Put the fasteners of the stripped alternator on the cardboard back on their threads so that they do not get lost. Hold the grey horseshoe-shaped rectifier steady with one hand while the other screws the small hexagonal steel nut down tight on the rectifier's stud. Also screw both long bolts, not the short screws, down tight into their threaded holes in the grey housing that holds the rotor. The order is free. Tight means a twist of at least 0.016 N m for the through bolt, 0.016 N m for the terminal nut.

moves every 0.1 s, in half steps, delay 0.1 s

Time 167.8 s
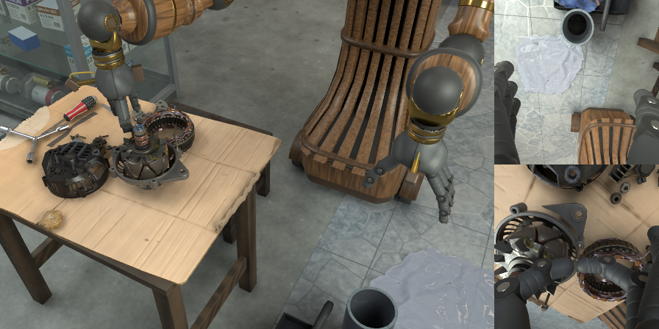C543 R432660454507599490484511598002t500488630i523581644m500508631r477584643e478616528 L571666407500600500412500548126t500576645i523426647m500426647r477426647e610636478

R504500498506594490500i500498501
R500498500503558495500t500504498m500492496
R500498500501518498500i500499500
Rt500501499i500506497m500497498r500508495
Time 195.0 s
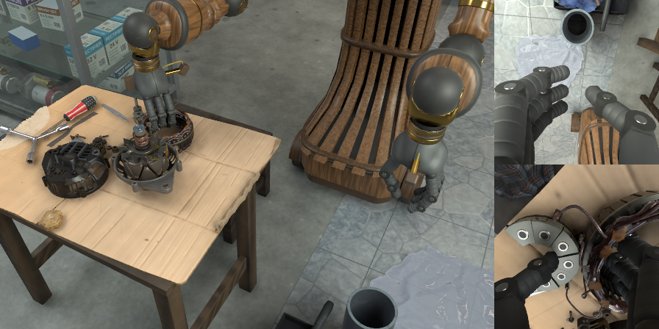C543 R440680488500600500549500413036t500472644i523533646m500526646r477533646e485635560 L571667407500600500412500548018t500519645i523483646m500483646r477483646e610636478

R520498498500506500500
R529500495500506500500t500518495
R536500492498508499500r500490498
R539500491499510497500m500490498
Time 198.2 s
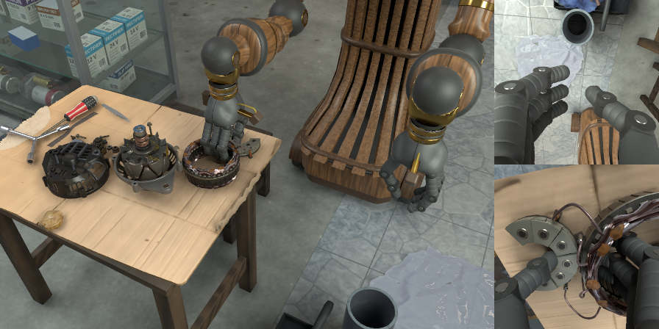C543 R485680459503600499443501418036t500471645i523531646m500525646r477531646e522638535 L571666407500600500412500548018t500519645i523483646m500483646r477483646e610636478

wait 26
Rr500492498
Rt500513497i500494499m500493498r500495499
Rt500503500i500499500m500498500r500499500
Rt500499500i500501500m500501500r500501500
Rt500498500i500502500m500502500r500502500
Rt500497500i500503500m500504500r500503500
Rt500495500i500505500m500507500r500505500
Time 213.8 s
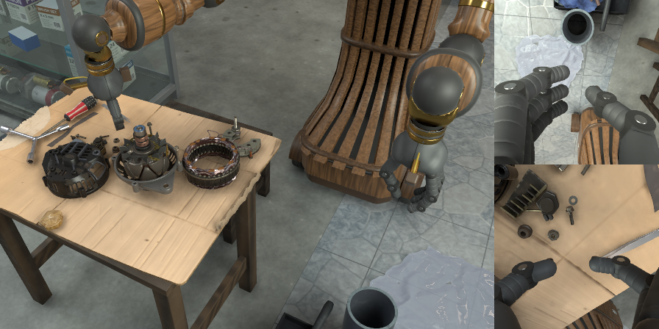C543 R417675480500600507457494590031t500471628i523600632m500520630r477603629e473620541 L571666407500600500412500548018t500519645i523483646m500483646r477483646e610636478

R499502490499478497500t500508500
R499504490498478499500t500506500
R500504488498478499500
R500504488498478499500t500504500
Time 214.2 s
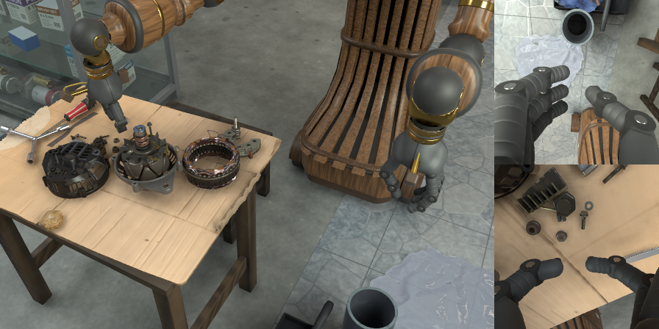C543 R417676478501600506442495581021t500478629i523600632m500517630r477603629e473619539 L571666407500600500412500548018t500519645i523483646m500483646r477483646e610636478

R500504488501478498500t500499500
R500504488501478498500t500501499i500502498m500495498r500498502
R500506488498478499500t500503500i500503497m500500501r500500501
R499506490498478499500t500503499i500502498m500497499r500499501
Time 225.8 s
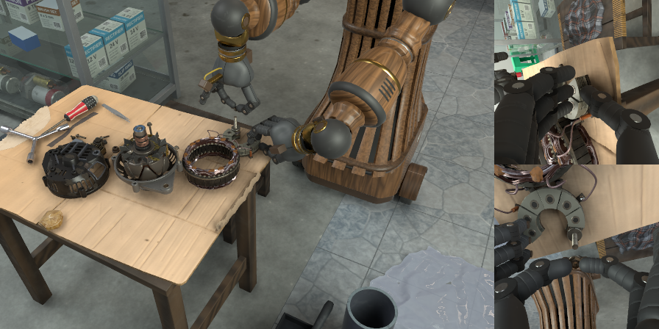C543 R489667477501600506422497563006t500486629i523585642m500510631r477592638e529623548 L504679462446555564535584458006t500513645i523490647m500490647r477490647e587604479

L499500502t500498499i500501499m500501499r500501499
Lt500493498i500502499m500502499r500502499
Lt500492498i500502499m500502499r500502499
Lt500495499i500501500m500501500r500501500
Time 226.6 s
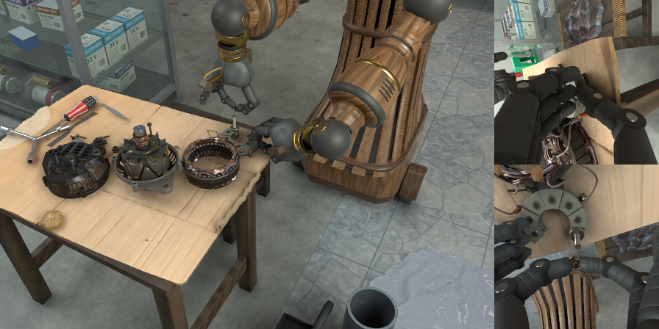C543 R489667477501600506422497563006t500486629i523585642m500510631r477592638e529623548 L504679462446555564535584458000t500509644i523494646m500493647r477493647e587604479

Li500501500
hold
Lt500497499
Li500501499m500503499r500504499
Lt500496498i500501499
hold
L499504502
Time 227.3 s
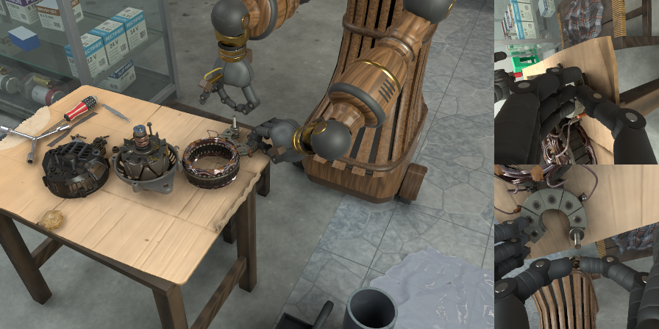C543 R489667477501600506422497563006t500486629i523585642m500511631r477592638e529623548 L504679462445554564535584458000t500508644i523496645m500493646r477492647e586603478

Lt500497499
L498504503
R500500500 L497504505
hold
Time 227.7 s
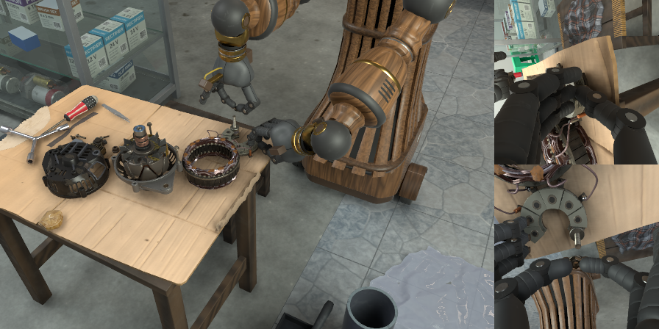C543 R490666477501600506422497563006t500486629i523585642m500511631r477592638e529623548 L504679462445554564535584458000t500507644i523496645m500493647r477492647e586603478

hold
hold
R496504500497500501500
R492506498492500502500
R489510498491500504500
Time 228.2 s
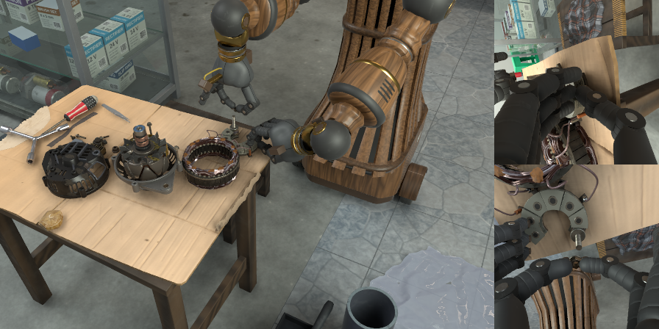C543 R489667477501600504422498563006t500486629i523585642m500511631r477592638e529623548 L504679462445554564535584458000t500507644i523496645m500493647r477492647e586603478

R489512498492500502500
R494512499494500501500
R498510499
hold
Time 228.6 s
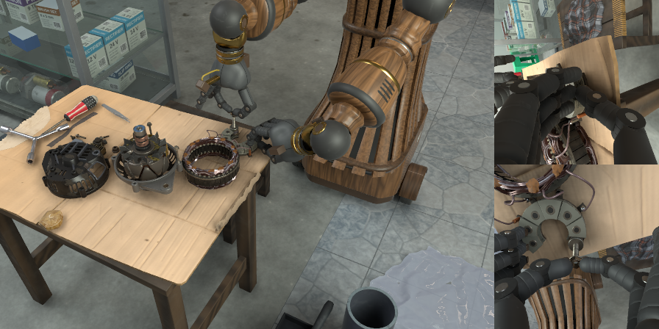C543 R487670477499600499422500563006t500486629i523585642m500511631r477592638e528624551 L504679462445554564535584458000t500507644i523496645m500493647r477492647e586603478

hold
hold
R498502499
R498504499
R497504501
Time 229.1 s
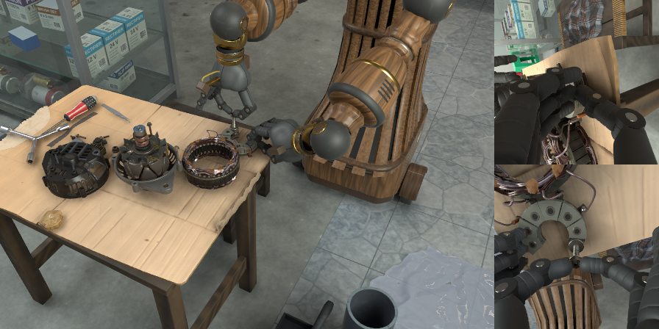C543 R487670477499600499422500563006t500486629i523585642m500511631r477592638e528624552 L504679462445554564535584458000t500507644i523496645m500493647r477492647e586603478

R500504500
R500504500
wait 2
R500504500500524500500
R499504502500550500500
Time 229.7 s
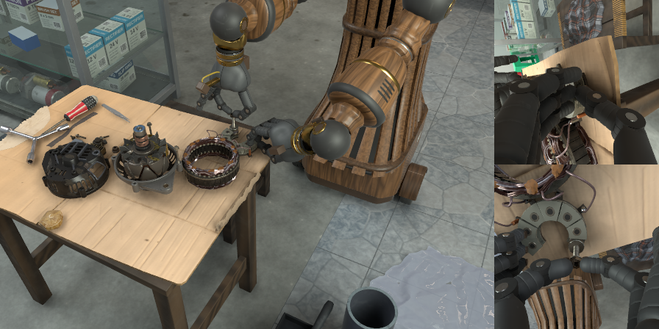C543 R487670477499600499422500563006t500487629i523585642m500511631r477592638e528624552 L504679462445554564535584458000t500507644i523496645m500493647r477492647e586603478

R499504502501560498500
R500504500501562498500
R500504500500560500500
R502504501500560500500
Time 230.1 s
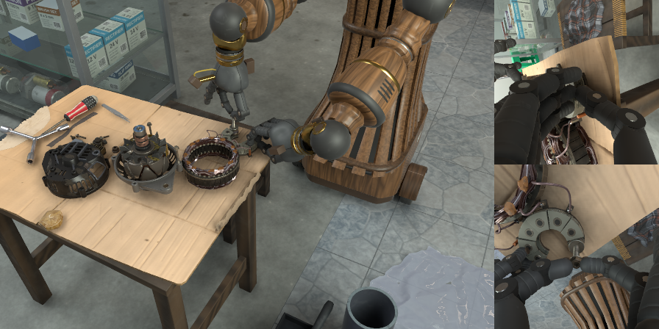C543 R487671477499600499455500589006t500487628i523585642m500511630r477592638e528624552 L504679462445554564535584458000t500507644i523496645m500493647r477492647e586603478

R502504501500560500500
R502504501501560498500
R502504501501560498500
R503504499500556500500
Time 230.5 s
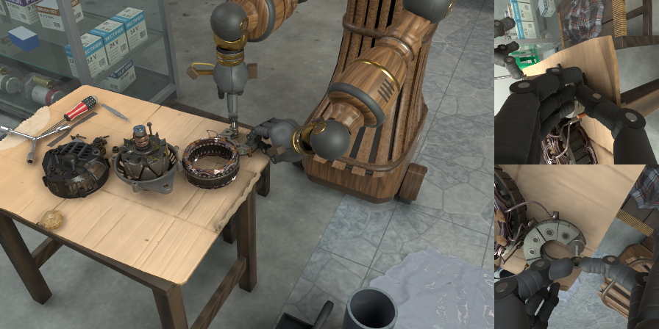C543 R487671477499600500499500600006t500487628i523585642m500511630r477592638e528624552 L504679462445554564535584458000t500507644i523496645m500493647r477492647e586603478

R501504498500536500500
hold
R501502498
hold
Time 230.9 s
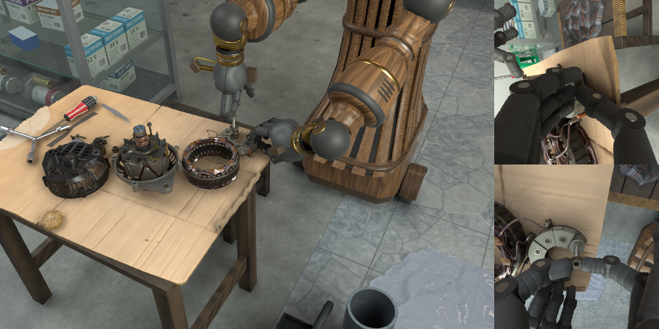C543 R487671477499600500525500597007t500487628i523585642m500511630r477592638e528624552 L504679462445555564535584458000t500507644i523496645m500493647r477492647e586603478

hold
hold
R500500500
R500498500
hold
R498498499
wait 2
R500498500
hold
R500498500m500494497 L501504503
R500496500
hold
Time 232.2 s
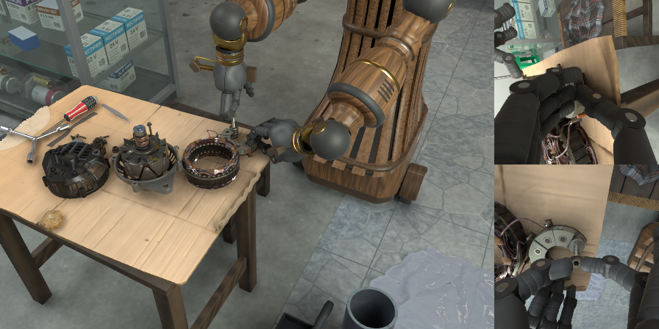C543 R487670477499600500525500597006t500487629i523585642m500511631r477592638e528624552 L504679462445554564535584458000t500507644i523496645m500493647r477492647e586603478

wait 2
Rt500501499m500497498
Rt500499500m500499500
Rt500498500m500502500
Rt500497500m500503500
Rt500496500i500501499m500505500r500501499
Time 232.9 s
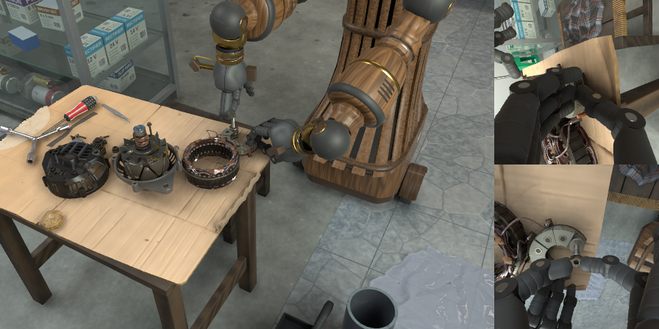C543 R487670477499600500525500597007t500486629i523585642m500511631r477592638e528624552 L504679463445554564534584458000t500507644i523496645m500493647r477492647e586603478

Rt500495500i500509494m500506500r500506496
Ri500512492r500505496
Ri500512491
Ri500509493m500501499r500504497
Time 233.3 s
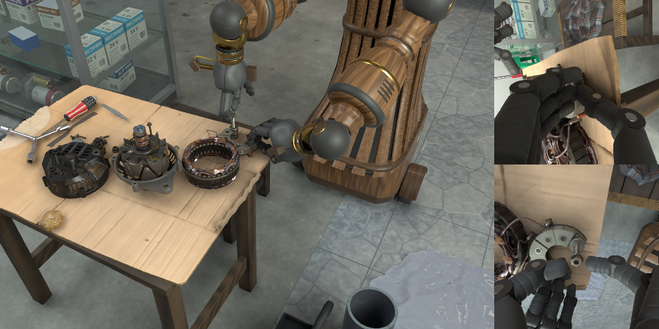C543 R487670477499600500525500597018t500482629i523593637m500517631r477593637e528624551 L504679462445554564534584458000t500507644i523496645m500493647r477492647e586603478

Ri500504497
R500496500r500504497
R500486500i500503497r500504496
R501478498r500504496
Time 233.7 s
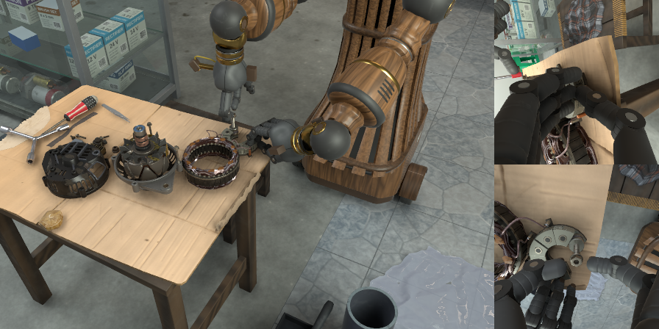C543 R487669477499600500525500597020t500481629i523600632m500518630r477597634e528624551 L504679462445554564534584458000t500507644i523496645m500493647r477492647e586603478

R504476498501500498500
R503480499499500497500r500506495
hold
R500498500r500506494
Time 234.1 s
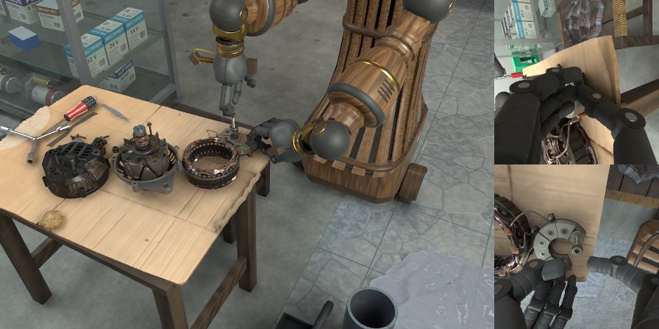C543 R488665477500600500525500597020t500480629i523602629m500518630r477597634e528623550 L504679462445554564534584458000t500507644i523496645m500493647r477492647e586603478

Rr500503498
Rr500502498
Rt500498503i500499501m500502503r500501500
Rt500487512i500493506m500514511r500493505
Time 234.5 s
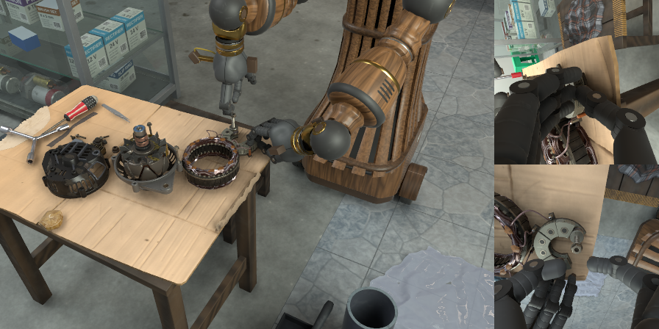C543 R488664477500600500525500597020t500480629i523602629m500518630r477602630e528623550 L504679462445554564534584458000t500507644i523496645m500493647r477492647e586603478

Rt500469517i500482512m500534517r500482512
Rt500456514i500476515m500542513r500476515
Rt500460506i500479511m500536505r500482509
Rt500471499
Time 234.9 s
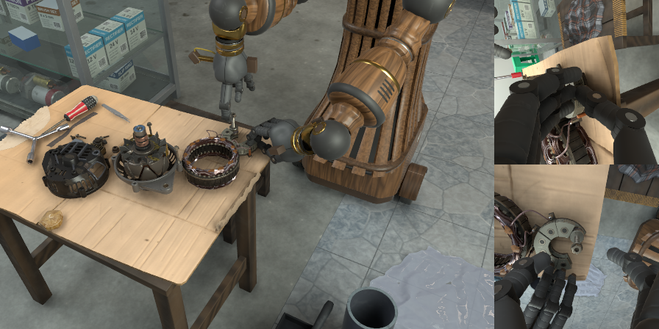C543 R488664477500600500525500597077t500454646i523586641m500549648r477584643e528623550 L504679462445554564534584458000t500507644i523496645m500493647r477492647e586603478

Rt500484497m500513498
Rr500500499
hold
Rt500507499i500491500m500491499r500491500
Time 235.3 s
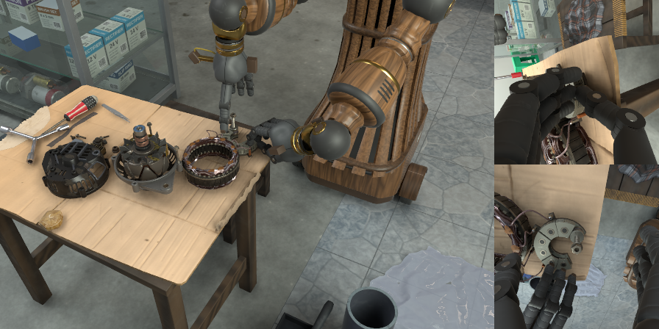C543 R488664477500600500525500597126t500426645i523574646m500573647r477574647e528623550 L504679462445554564534584458000t500507644i523496645m500493647r477492647e586603478

Rt500512500i500487500m500488500r500488500
Rt500511500i500488500m500489500r500489500
Rt500509500i500488500m500489500r500489500
Rt500507500i500488500m500489500r500489500
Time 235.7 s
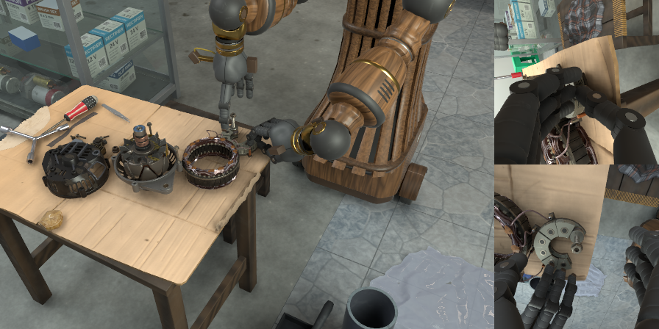C543 R488664477500600500525500597109t500435645i523562647m500562647r477562647e528623550 L504679462445554564534584458000t500507644i523496645m500493647r477492647e586603478

Rt500506499i500488500m500489500r500489500
Rt500506499i500488500m500489500r500489500
Rt500507499i500488500m500489500r500489500
Rt500508500i500488500m500489500r500489500
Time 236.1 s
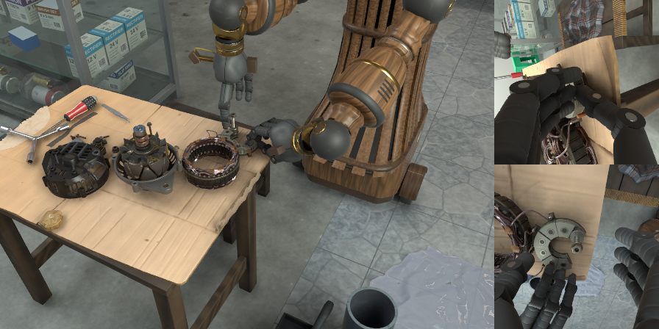C543 R488664477500600500525500597088t500443645i523547647m500549647r477549647e528623550 L504679462445554564534584458000t500507644i523496645m500493647r477492647e586603478

Rt500510500i500488500m500488500r500489500
Rt500510500i500488500m500488500r500488500
Rt500511500i500488500m500488500r500488500
Rt500510500i500488500m500488500r500488500
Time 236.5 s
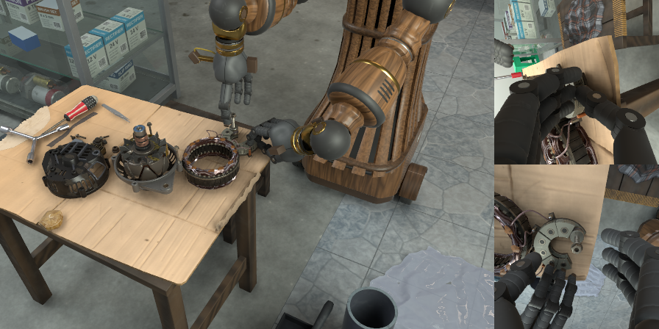C543 R488664477500600500525500597064t500452645i523533647m500535647r477536647e528623550 L504679462445554564534584458000t500507644i523496645m500493647r477492647e586603478

Rt500511500i500489500m500487500r500487500
Rt500512500i500495500m500494500r500494500
Rt500512500i500496500m500494500r500494500
Rt500512500r500496500
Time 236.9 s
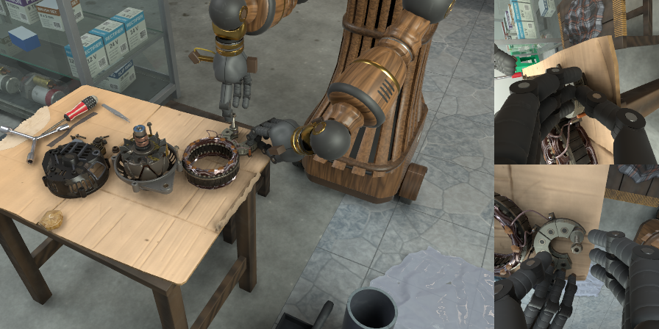C543 R488664477500600500525500597039t500464645i523521647m500521647r477522647e528623550 L504679462445554564534584458000t500507644i523496645m500493647r477492647e586603478

Rt500512500i500498500
Rt500503499i500497499m500497499r500496499
Rt500503500i500499500m500500499r500499500
Rt500503499m500499499r500499499
